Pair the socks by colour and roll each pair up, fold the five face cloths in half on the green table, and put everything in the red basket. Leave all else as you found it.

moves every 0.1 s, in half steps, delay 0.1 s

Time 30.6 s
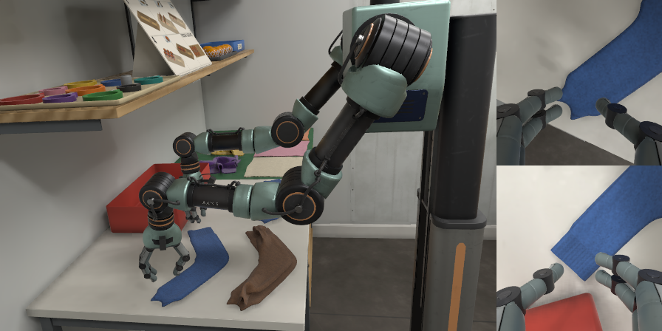C518 R451636546506599492466494406032t500475646i512524647m488524647e527569543 L439636467489598514597507524034t500526645i512475647m488475647e523578441

R504514499503464505500t500504499i500497499m500497499 L504514499497464491500t500497500i500504500m500503500
R504516499503464505500t500511497i500491498m500491498 L502514498495464491500t500494499i500506499m500505499
R502514498503464505500t500497502i500501502m500501502 L500514498495464491500t500485495i500512497m500512497
R504514499503464507500t500502500i500499500m500498500 L502514500497464491500t500498500i500502500m500502500
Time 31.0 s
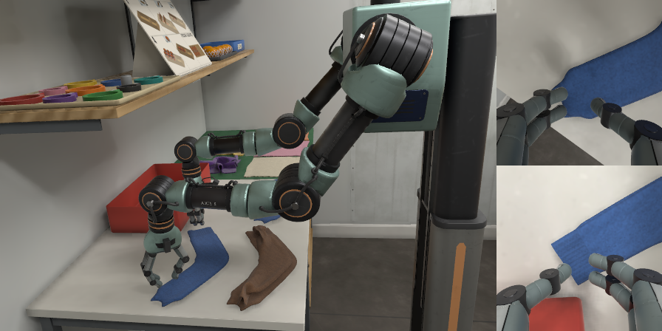C518 R451640545505600495491496400018t500483643i512518645m488518645e527570541 L439640467492599509588502548026t500522645i512479646m488478646e522577443

R504514499503466507500t500494503i500503502m500504502 L502514500497466491500t500492498i500507499m500507499
R504514499503466505500 L502514500495466491500t500507503i500495502m500496502
R502512498503466505500t500496501 L502512498495466491500t500506502
R504512499503472505500m500501500 L502510498497472493500
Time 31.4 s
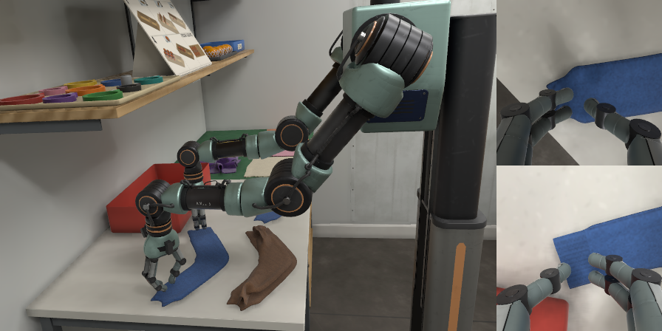C518 R451643545502600498517498402021t500481645i512519646m488519647e529571540 L439643467497600505573499569012t500514643i512485645m488484645e518574444

R502508498502480502500 L502506498499480496500
L502502498
R502498500500496502500 L502500498500496500500
hold
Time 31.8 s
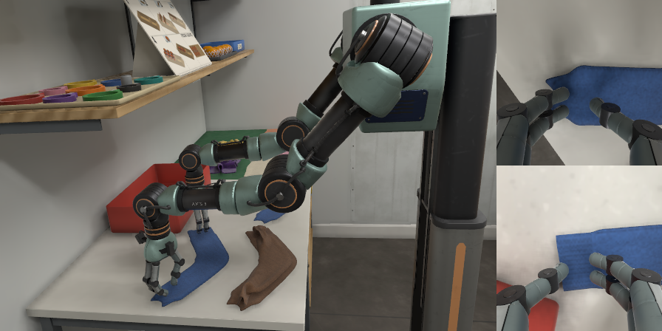C518 R452645545501600500532500405024t500479645i512520647m488520647e530572539 L439645467500600503561497579023t500521645i512480647m488481647e515572444

hold
hold
R502504498 L502504500
R502510498 L502510500
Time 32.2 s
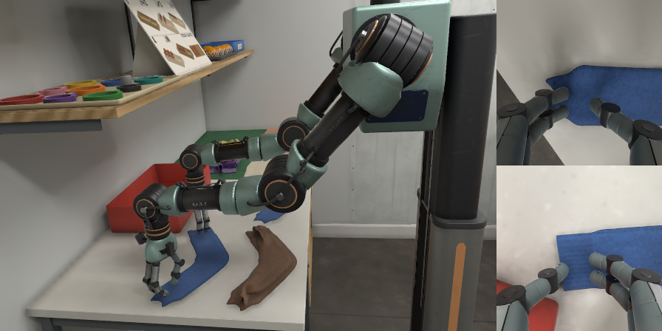C518 R452645545500600500533500406024t500479645i512520647m488520647e530573539 L439645466500600503560497580023t500521645i512480647m488481647e515572444

R502514500 L502514500
R502512500 L502512500
R502510500 L502510500
R502506500 L504508499
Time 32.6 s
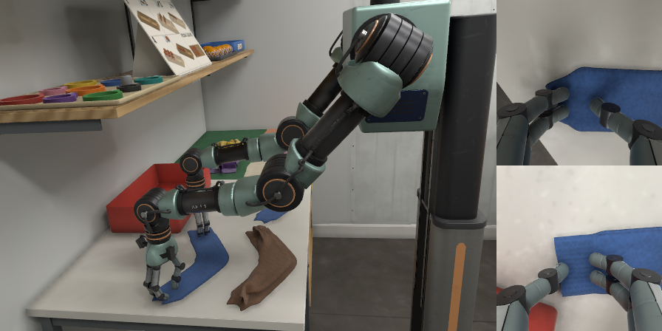C518 R452648545500600500533500406024t500479645i512520647m488520647e530572540 L439648467500600503560497580023t500521645i512480647m488481646e514572444

L504506499
Ri500501500 Lm500498501
Li500499500
Rm500501500
hold
Rt500499501 Lm500497501
R504504499
Rt500502501i500498501m500498501 Lt500497500i500502500m500501501
Rt500504500i500496500m500496500 L504504501t500495500i500504500m500503501
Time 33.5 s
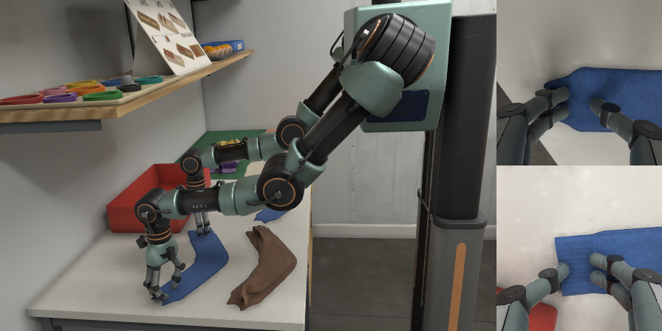C518 R451648545499600500533500406023t500480645i512520646m488520646e529571540 L439648466500600503560498580023t500521645i512481646m488481646e514571444

Rt500505500i500495500
Rt500505500i500495500m500495500 Lt500495500i500504500m500504500
Rt500505500i500495500m500496500 Lt500495500i500504500m500504500
Rt500505500i500495500m500496500 Lt500495500
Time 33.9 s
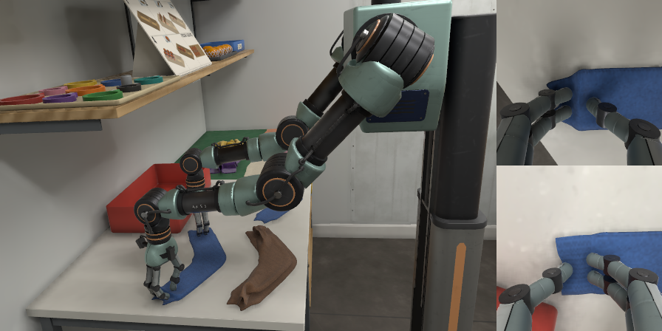C518 R451648545499600500533500406015t500484645i512516646m488516646e529572540 L439648467500600503560498580015t500516645i512484646m488485646e514571444

Rt500505500i500495500m500496500 Lt500495500i500504501m500503501
Rt500505500i500495500m500496500 Lt500495500i500504501m500503501
Rt500505500i500495500m500496500 Lt500495500i500504500m500503501
Rt500505500i500495500m500495500 Lt500495500i500505500m500504500
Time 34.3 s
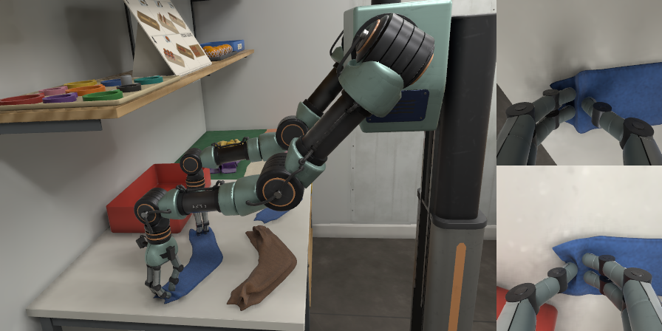C518 R451648545499600500533500406006t500489645i512511647m488512646e529572540 L439648467500600504560497580006t500512645i512488647m488488646e514571444

Rt500505500i500495500 Lt500495500i500505500m500504500
Rt500504500i500495500m500495500 Lt500495500i500505500m500504500
Rt500505500i500494500m500495500 Lt500500499i500506500m500504501
Rt500501499i500499499m500494499 Lt500500499i500507499m500505500
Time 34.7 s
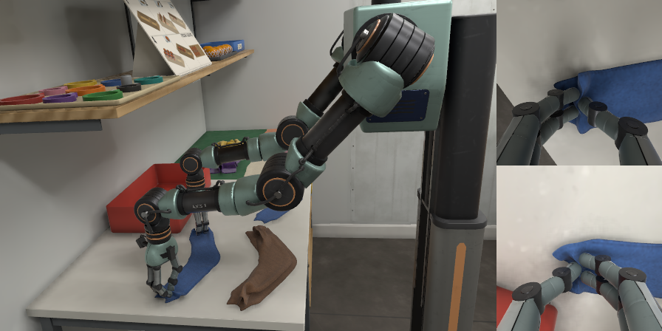C518 R451648545499600500533500406000t500494646i512508647m488508647e529571540 L439648467500600504560497580000t500507646i512492647m488493646e514571444

R504506501i500499499m500493499 Li500507499m500506500
R504506501t500501499m500493499 L504504499t500495498i500504498m500503499
R504504501t500512495i500490496m500492496 Lt500484493i500511494m500509495
Rt500521489i500483492m500486492 Lt500475487i500518490m500516491
R506504501t500528483i500477489m500480488 Lt500472483i500521488m500519489
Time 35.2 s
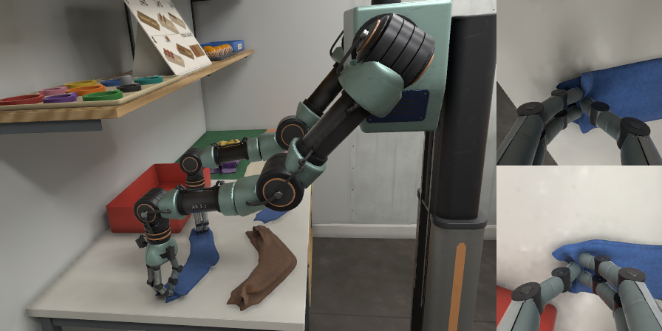C518 R451648545499600500533500406000t500493646i512507647m488505648e529571540 L439648467500600504560497580000t500509646i512496647m488496647e514572444

L504504499
Ri500478489 Lt500473484
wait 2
R504498501498500500500 L504498499502500500500
R504490499496500501500 L504490499506500499500
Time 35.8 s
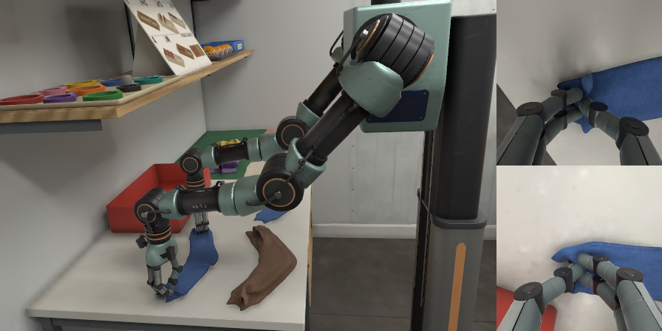C518 R451648545499600500533500406000t500495645i512505647m488505647e529572540 L439648467500600504560497580000t500508645i512496647m488497646e514572444

R506474499491500505500 L504474499514502500500
R507456497488500508500 L506458499520502504500
R509444495486498510500 L510446500524500504500
R511440496484498511500 L512440502526502505500
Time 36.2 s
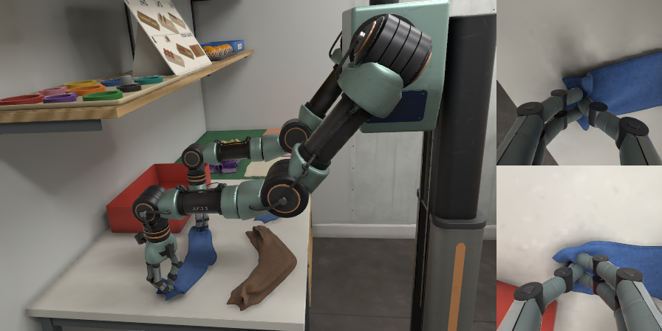C518 R452643545496600494533495406000t500496645i512505647m488505647e533575540 L440644467499599513561490579000t500508645i512496647m488497646e518575441

R511438496482498511500 L512436502524502504500
R511440494481498513500 L512438502523502506500
R513440494483498513500 L514438502521502508500
R517440495486498512500m500485492 L518440499521504508500
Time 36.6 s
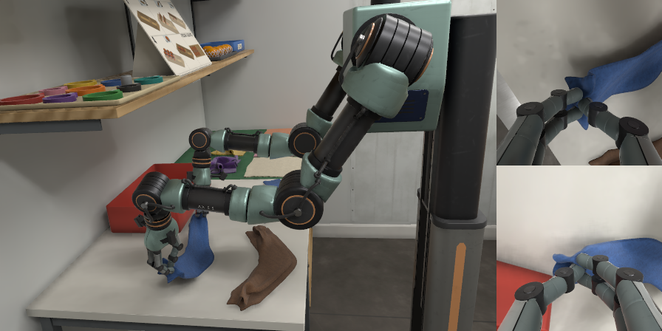C518 R453631543487598482535487407000t500499644i512505647m488500644e540579543 L442631468495595530562479575000t500507645i512496647m488497646e523579436

R518438493486498512500t500521486m500490494 L520440500519504505500
R518442493486498512500 L520442500517502505500
R515450495488498510500 L516450501515502505500
R513460496491498506500 L514460500513502504500
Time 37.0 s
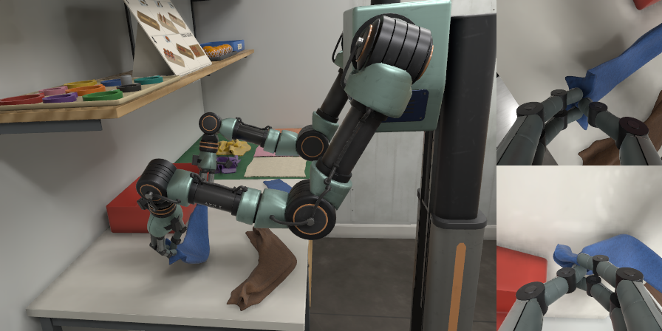C518 R456618542479594472538481409000t500500644i512505647m488496642e545582546 L445618468491590543565473571000t500507645i512496647m488497646e527582431

R509472495493498505500 L510474500
R507484497 L506484501504500501500
R504492499498500500500 L502490500
L502496500502500500500
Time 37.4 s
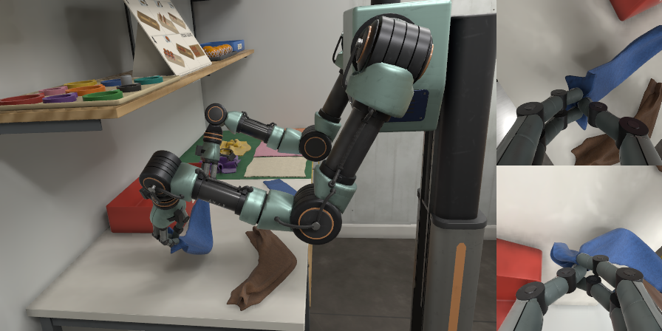C518 R458612541476591467540478411000t500500644i512505647m488496642e547583548 L447612469490587548566470569000t500507645i512496647m488497646e529583428

hold
hold
L502498498
hold
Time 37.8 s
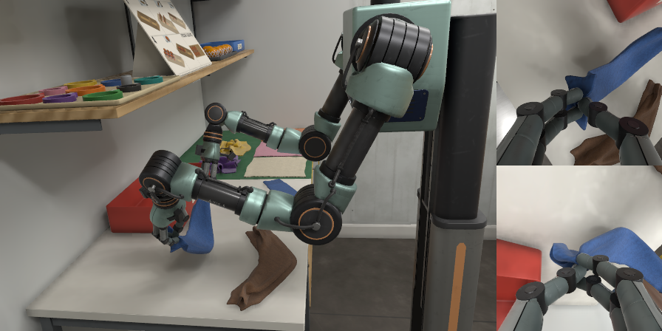C518 R458612541476591467540478411000t500500644i512505647m488496642e547583548 L447612469490587549566469568000t500507645i512496647m488497646e529583428

hold
hold
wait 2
B500499500
B497494500
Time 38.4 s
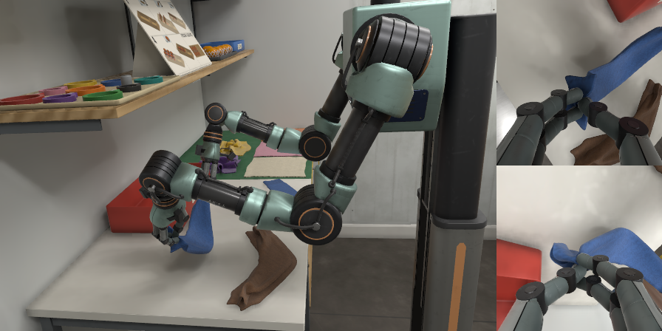C518 R458612541476591467540478411000t500500644i512505647m488496642e547583548 L447612469490587549566469568000t500507645i512496647m488497646e529583428

B494487500
B490479500
B486471500
B482463499
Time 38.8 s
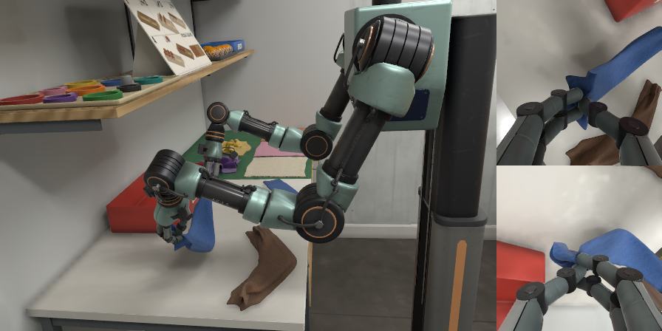C518 R460612543476591467540478411000t500500644i512505647m488496642e550583552 L449612471490586549566469568000t500507645i512496647m488497646e532583432

B479456499
B477451500
B474446500
B472442499
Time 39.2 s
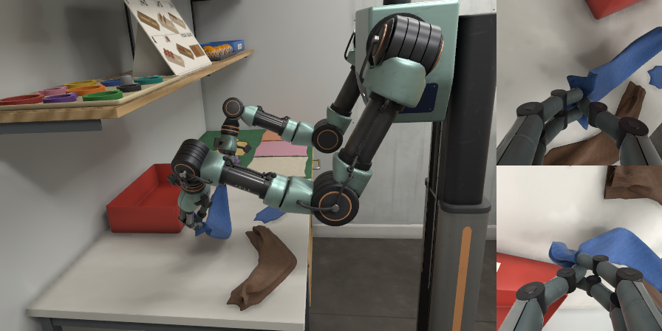C518 R472612561476591467540478411000t500500644i512505647m488496642e561583569 L461612489490587549566469568000t500507645i512496647m488497646e543583448

B471439499
B469436499
B468434500
B468434499
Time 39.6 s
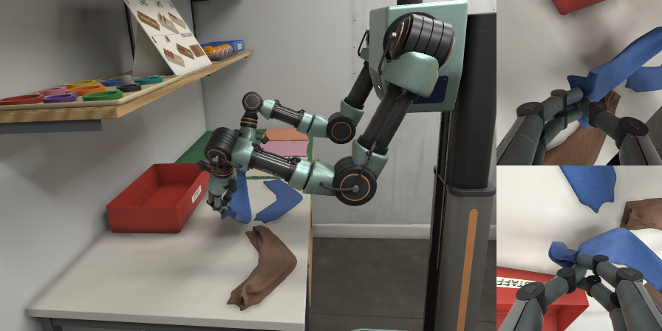C518 R486612581476591467540478411000t500500644i512505647m488496642e578583592 L475612509490587549566469568000t500507645i512496647m488497646e559583472

B470436499
B470436499
B472441500
B473445500
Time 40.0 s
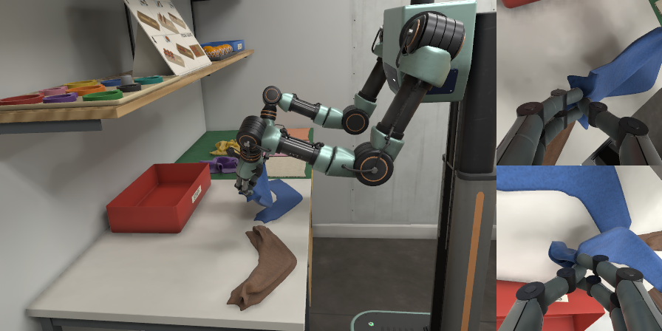C518 R504612608476591467539478411000t500500644i512505647m488496642e595583617 L493612535490587549567469568000t500507645i512496647m488497646e576583497

B475450499
B478454499
B481460500
B484467500
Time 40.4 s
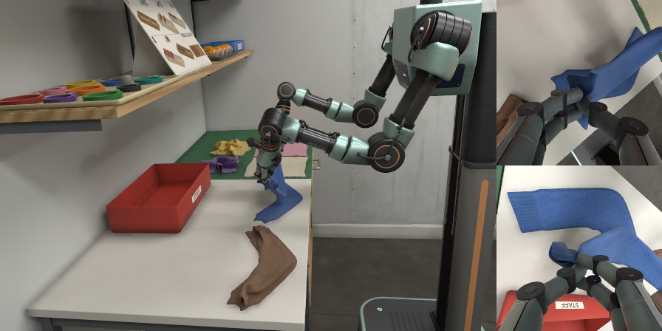C518 R521612631476591467539478411000t500500644i512505647m488496642e610583637 L509612559490587549567469568000t500507645i512496647m488497646e590583517

B487474500
B492482500
B496490500
hold
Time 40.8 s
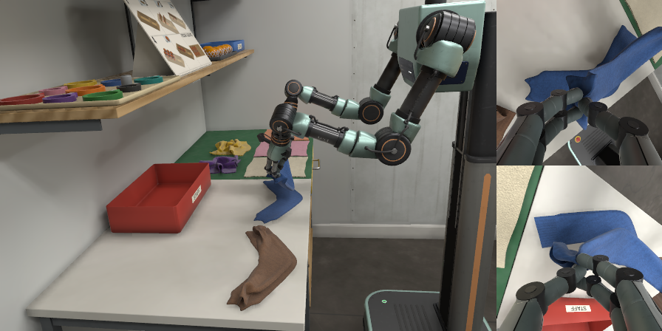C518 R528612642476591466539478411000t500500644i512505647m488496642e617583648 L517612570490587549567470568000t500507645i512496647m488497646e598583528

hold
hold
hold
hold
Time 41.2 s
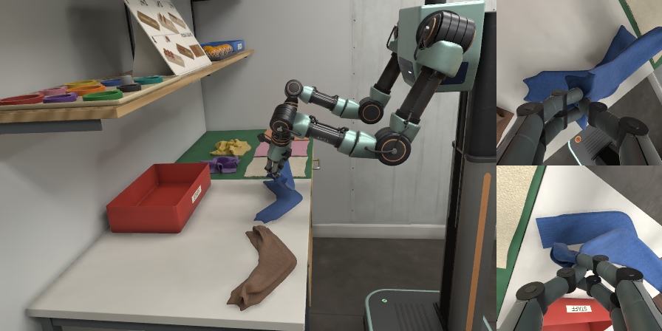C518 R528612642476591467539478411000t500500644i512505647m488496642e617583649 L517612570490587549567469568000t500507645i512496647m488497646e598583528

hold
hold
hold
R505502497 L507502497
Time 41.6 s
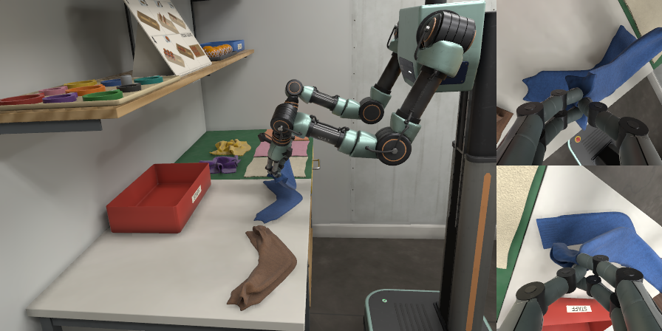C518 R529612642476591467539478411000t500500644i512505647m488496642e618583649 L517612570490587549567469568000t500507645i512496647m488497646e598583528

R511506496 L511506496
R519516493 L521516494
R524522490 L526524492
R524530490502500500500 L526530492498498502500
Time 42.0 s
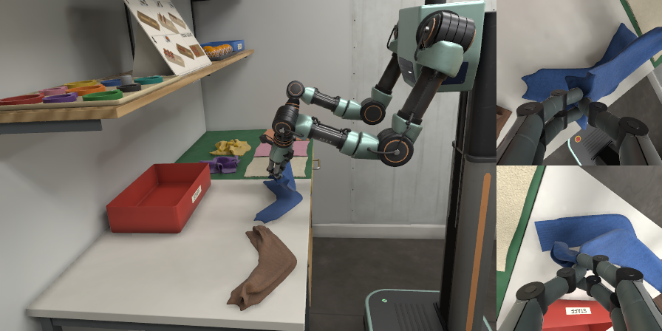C518 R530614641476591467539478411000t500500644i512505647m488496642e620584648 L519614569490587549567469568000t500507645i512496647m488497646e601584528

R518534491 L521534494
R507536493502500500500 L511536496496498499500
R499538496505500497500 L498536498492498497500
R488536500507502495500 L487534502491498496500
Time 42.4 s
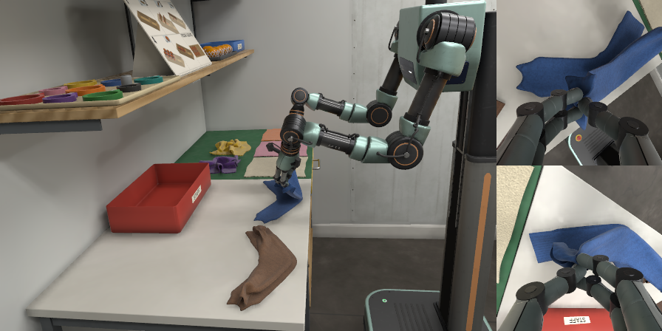C518 R534621639476592468539479410000t500500644i512505647m488496642e624586645 L523621568489587547566471569000t500507645i512496647m488497646e606586527

R479532502507502493500 L481532505489498496500
R477530504505502493500 L477530506489498496500
R475528504505502493500 L477528506489498496500
R477528504507502495500 L479528506488498498500
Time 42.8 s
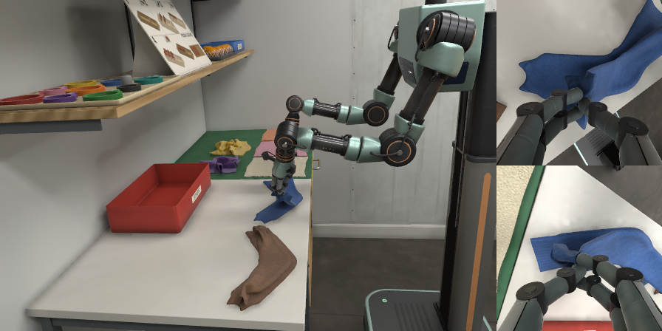C518 R530628640479594472538481409000t500500644i512505647m488496642e620584643 L520628568491591541564473572000t500507645i512496647m488497646e602584531

R479530502507500493500 L479530506488498498500
R481532503507500493500 L481532505487500496500
R482532501507502493500 L481532505487500496500
R484534501507502493500 L483532505486498498500
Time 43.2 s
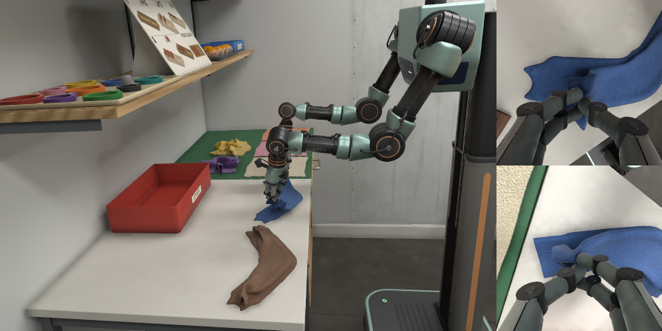C518 R525636641485596477536484408000t500500644i512505647m488496642e613581643 L514636569494595532563479575000t500507645i512496647m488497646e596581535

R484534501507500493500 L483534503484498497500
R486530501507500493500 L485530503486498498500
R487524502505502493500 L487524504488498498500
R492516501 L494518501492500499500
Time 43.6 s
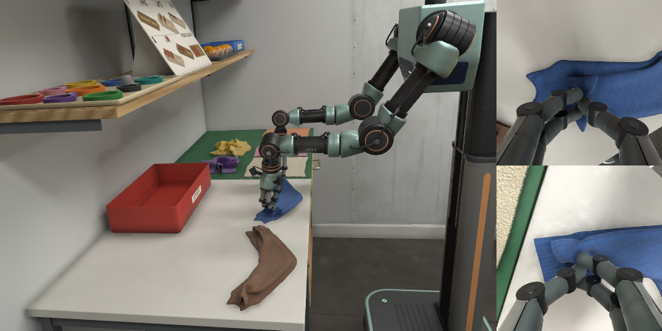C518 R521643641490598482535486407000t500500644i512505647m488496642e606576642 L510643570497597522561485577000t500507645i512496647m488497646e590577539

R496510501502500498500 L498510500494500499500
hold
L502498500
hold
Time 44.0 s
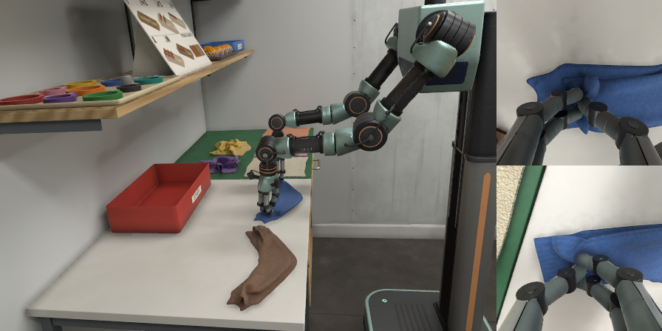C518 R520646641492598484534487407000t500500644i512505647m488496642e602574642 L509646570498598518561487578000t500507645i512496647m488497646e587575541

hold
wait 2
L500498500
hold
hold
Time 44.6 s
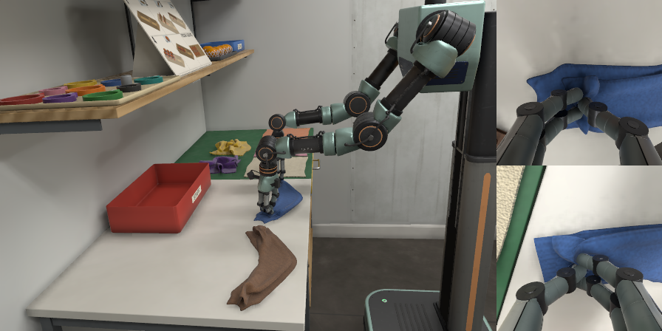C518 R520646641492598484534487407000t500500644i512505647m488496642e602574642 L509646570498598518561487578000t500507645i512496647m488497646e587575541

hold
R502500500 L502500500
R502506500 L502506500
R502506500 L502508500
R502504498
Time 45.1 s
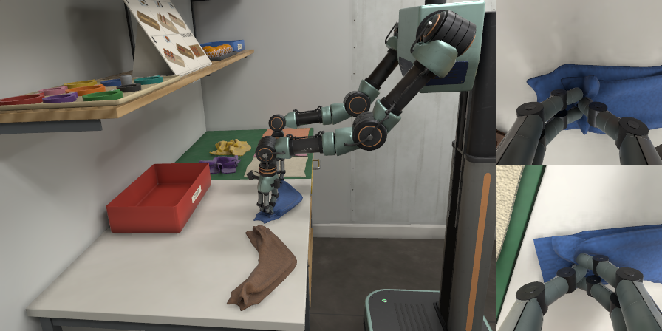C518 R520647641492598484534487407000t500500644i512505647m488496642e602574643 L508647570498598518561487578000t500507645i512496647m488497646e586574541

L502500500
hold
hold
R502500500i500480489m500491494 Lt500475485
R502500502502500498500t500511492i500488493m500499498 L500500498t500483490i500512493m500509494
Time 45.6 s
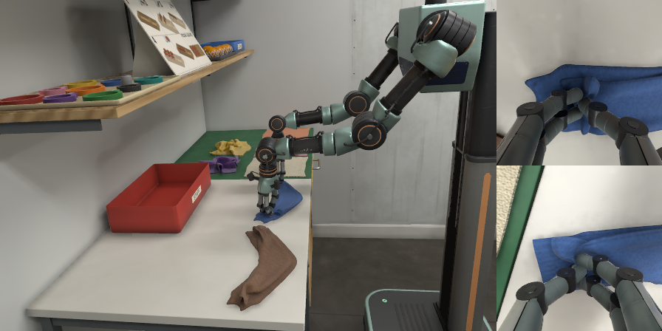C518 R519648641492598484534487407000t500500644i512505647m488496642e602573643 L508648570498598518561488578000t500507645i512496647m488498646e586574541

R499500504t500492499i500504498m500514502 L499500496498500500500t500501497i500495498m500493499
R499500506504500499500t500480502i500515500m500518503 L497500493496500499500t500514500i500484500m500482501
R499498506504500499500t500477503i500518501m500524505 L497500493496500499500t500517501i500482501m500480502
R499498504504500499500t500474504i500517501m500523506 L497498495496500499500t500516502i500484501m500480502
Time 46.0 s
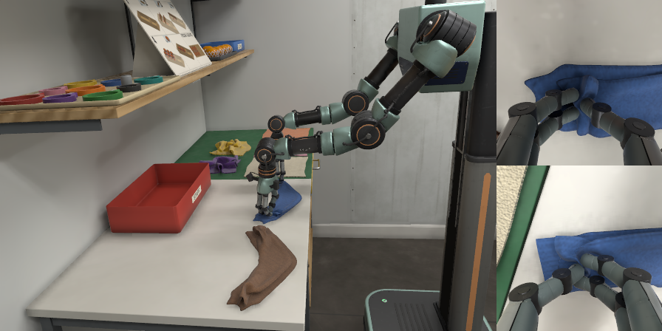C518 R519648643493599486534489407000t500492643i512513646m488503642e601573643 L508648570498599516561488578007t500514644i512488646m488490644e585573541

R501498506505502497500t500484502i500512501 L499500494494500499500t500507501i500489500m500483502
R501500506t500489501i500503500 L499500492t500501500i500493500m500486502
R499500506503500496500t500492501i500498500 L497500493496500497500
R499500508505500497500t500501500m500497499 L497502493496500497500t500497499i500501500m500498501
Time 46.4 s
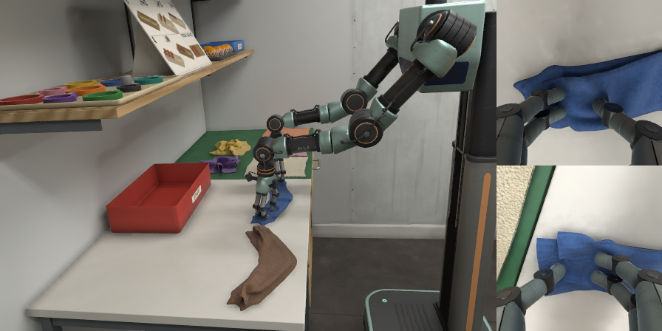C518 R519647643495599488533490406031t500475645i512526647m488521647e599571643 L507648569499599513561490579030t500524646i512476646m488478645e583572542

R499500508504500499500t500510498i500493498m500492498 L497502493496500499500t500492498i500507499m500505500
R499502506504500499500t500517495i500489496m500487496 L499502492496500499500t500488496i500511498m500509499
R501500504t500516495i500488496m500487496 L499500492496500499500t500487495i500511497m500509498
R502496502502500498500t500508498i500493498m500493498 Lt500493498i500507499m500505499
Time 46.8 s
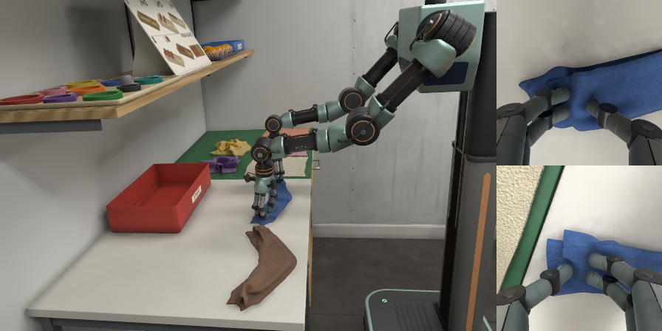C518 R518648645496600491533493406011t500487641i512516644m488512644e598570643 L506648568500599510561492579014t500515643i512483645m488483645e581570542

Rt500500502i500499501m500498501 Lt500499501i500502501m500501501
Rt500496503i500501502m500501502 Lt500503503i500499502m500499502
Rt500495503i500502502m500502502 Lt500504502
Rt500496502 Lt500503502
Rt500497502i500502501m500501501
